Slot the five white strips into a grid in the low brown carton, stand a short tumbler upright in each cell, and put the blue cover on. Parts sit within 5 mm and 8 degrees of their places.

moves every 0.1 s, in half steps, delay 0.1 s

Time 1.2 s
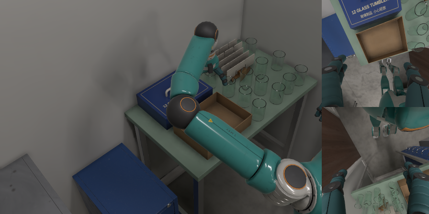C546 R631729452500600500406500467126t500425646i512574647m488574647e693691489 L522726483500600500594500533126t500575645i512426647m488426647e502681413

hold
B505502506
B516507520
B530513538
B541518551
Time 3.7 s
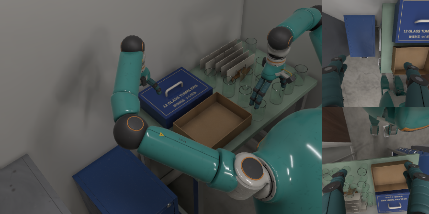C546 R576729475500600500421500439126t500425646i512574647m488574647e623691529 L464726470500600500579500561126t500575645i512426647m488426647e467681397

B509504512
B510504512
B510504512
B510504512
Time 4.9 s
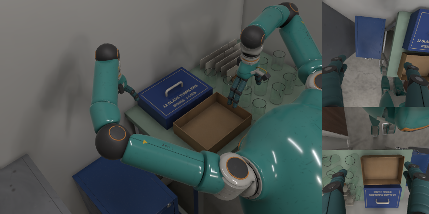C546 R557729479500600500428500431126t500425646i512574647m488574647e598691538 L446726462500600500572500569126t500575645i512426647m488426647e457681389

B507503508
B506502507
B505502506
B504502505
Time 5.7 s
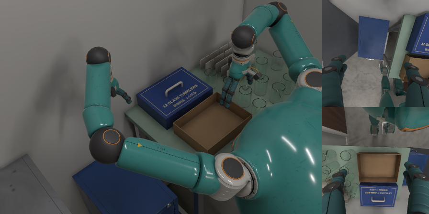C546 R551729479500600500430500428126t500425646i512574647m488574647e590691540 L440726459500600500570500572126t500575645i512426647m488426647e453681387

hold
hold
hold
hold
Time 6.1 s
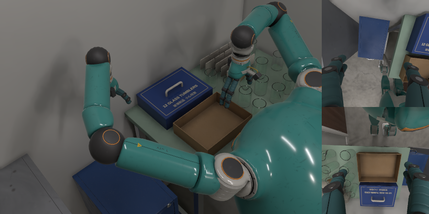C546 R551729479500600500430500428126t500425646i512574647m488574647e590691540 L440726459500600500570500572126t500575645i512426647m488426647e453681387

hold
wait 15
R501502512500504500500t500508500i500492500m500492500
R500506524500510500500t500512500i500488500m500488500
R501508536500516500500t500511500i500489500m500489500
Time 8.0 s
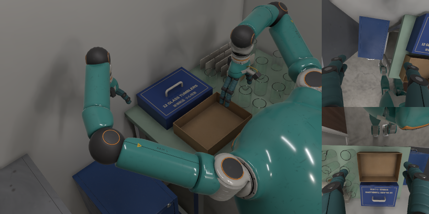C546 R551730482500600500428500431118t500432646i512567647m488567647e592692541 L440726458500600500570500572126t500575645i512426647m488426647e453681387

R502510546500518500500t500509499i500490499m500490499
R502512552500520502500t500507500i500489500m500489500
R500514552500522502500t500506500i500489500m500489500
R500512554500522502500t500506500i500488500m500488500
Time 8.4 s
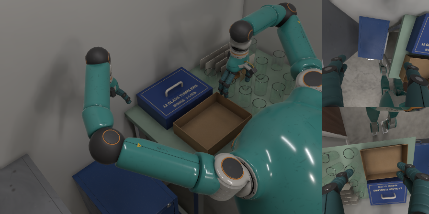C546 R551732491499600500419499441097t500441646i512555647m488555647e600694543 L440726459500600500570500572126t500575645i512426647m488426647e453681387

R502512554500522500500t500507500i500489500m500489500
R502512552500520500500t500507500i500489500m500489500
R500512552500520502500t500508500i500488500m500488500
R500512554500522502500t500508500i500488500m500488500
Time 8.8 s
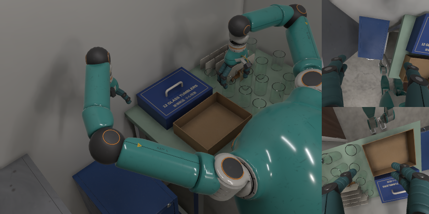C546 R551735505498600499410498457074t500450646i512541647m488541647e612698544 L440726459500600500570500572126t500575645i512426647m488426647e453681387

R502512554500522500500t500509500i500488500m500488500
R502512552500522500500t500509500i500488500m500488500
R500512552500522502500t500509500i500488500m500488500
R500512552500522502500t500511500i500487500m500487500
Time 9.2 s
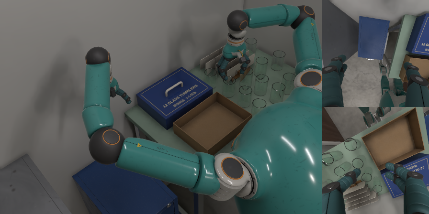C546 R551737515498600499404498471053t500459646i512529647m488529647e618699544 L440726459500600500570500572126t500575645i512426647m488426647e453681387

R502512554502520502500t500512500i500487500m500487500
R502512554502520500500t500512500i500494500m500494500
R500514552500522500500t500513500i500494500m500494500
R500512552500522502500t500513500
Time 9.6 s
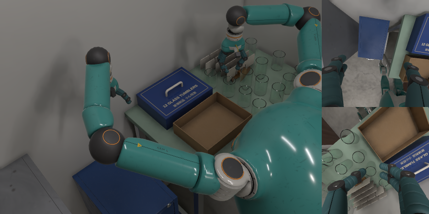C546 R551740527497600500401497487028t500472646i512517647m488517647e623700543 L440726459500600500570500572126t500575645i512426647m488426647e453681387

R502512552500522502500t500504499i500496499m500496499
R502512552500522500500t500512495i500489496m500489496
R500512554502522500500t500503499i500498499m500498499
R500512554502520502500t500511497i500493498m500493498
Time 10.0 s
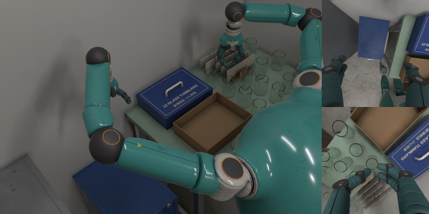C546 R551743539496600500400496504009t500484644i512510645m488510645e626702543 L440726459500600500570500572126t500575645i512426647m488426647e453681387

R502512552500520502500t500515494i500491496m500491496e508498499
R502512552500522502500t500497501i500503501m500503501
R500512554502522500500t500495503i500507502m500507502
R500514552502522500500
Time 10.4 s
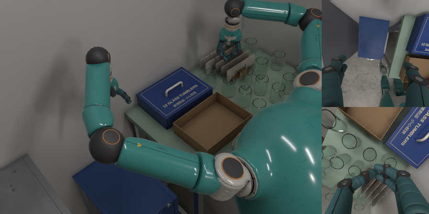C546 R552746552495600501403495522004t500488643i512509645m488509645e627703543 L440726459500600500570500572126t500575645i512426647m488426647e453680387

R500514552502522502500i500505502m500505502
R502512552500522502500t500499501
R502512554500520500500
R500512554502520500500
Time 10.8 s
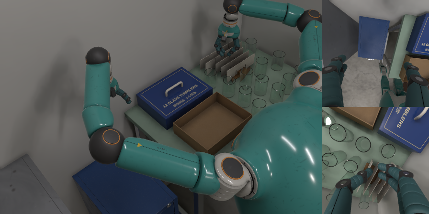C546 R552749563495600501407495536011t500485645i512514647m488514647e626704543 L440726459500600500570500572126t500575645i512426647m488426647e453680387

R500512552502522502500
R500512552502522502500
R502512552502522500500
R502514552500522500500
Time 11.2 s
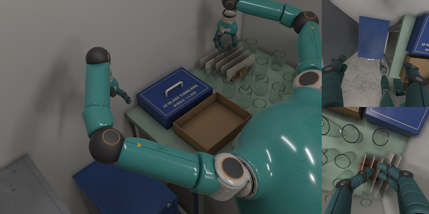C546 R552751575495600503414494551012t500485645i512514647m488514647e623706544 L440726459500600500570500572126t500575645i512426647m488426647e453680387

R500514552500520500500
R500516554502520500500
R500520554502522502500
R500526552502522502500
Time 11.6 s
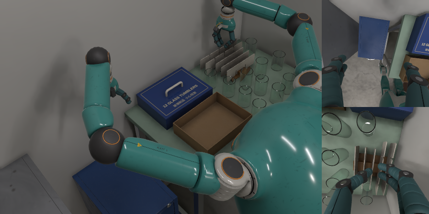C546 R552756588495600504425493566012t500485645i512514647m488514647e617709545 L440726459500600500570500572126t500575645i512426647m488426647e453680387

R502532550502520500500
R501540544502518500500
R499546534502514500500
R500540520502508500500
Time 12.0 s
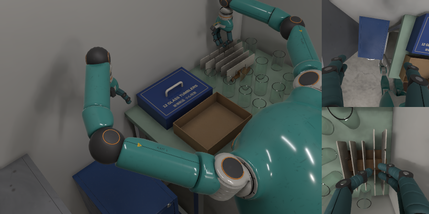C546 R552763597495600505434493575012t500485645i512514647m488514647e612712546 L440726459500600500570500572126t500575645i512426647m488426647e453680387

R499530508e500506500
R500514500
hold
hold
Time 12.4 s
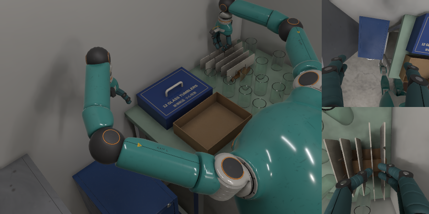C546 R552768599495600506436492576012t500485645i512514647m488514647e611714546 L440726459500600500570500572126t500575645i512426647m488426647e453680387

hold
R508510505
R515520507
R519534508
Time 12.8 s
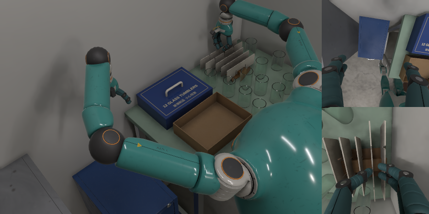C546 R553770599495600506436492576012t500485645i512514647m488514647e612715546 L440726459500600500570500572126t500575645i512426647m488426647e453680387

R518546505t500504500i500495500m500495500
R510544503t500505500
R504530500t500505500i500494500m500494500
R500516500t500505500i500494500m500494500
